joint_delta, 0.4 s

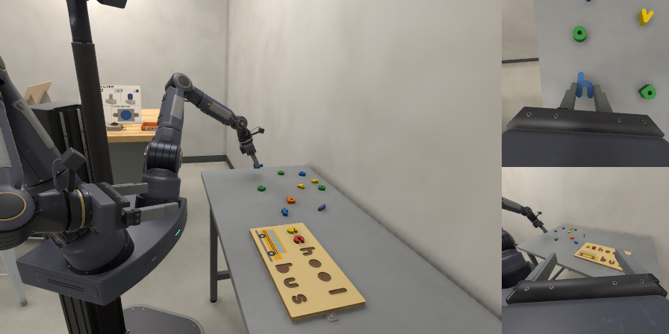R joints 25 -16 -22 131 56 86 50, 294 -224 294, 51 84 -17, 86 -52 4, 110. L joints 111 30 64 97 145 -35 -21, 314 630 68, 41 15 -90, 35 -94 0, 31. Torso joints 505. Base. Camera 581 -654 558, -21 91 -36, 97 24 5

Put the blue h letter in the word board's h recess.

L417417457600476569641469 B500500500
